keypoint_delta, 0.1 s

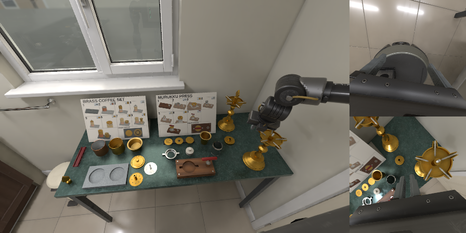R 391 515 461, 17 91 38, 92 0 -40, 12. L -297 1100 -184, 0 99 11, 0 -11 99, 110. Base. Camera 1622, 0 69 72, 100 0 0

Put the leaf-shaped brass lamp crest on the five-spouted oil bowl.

R498501501 L500500499 B505500545
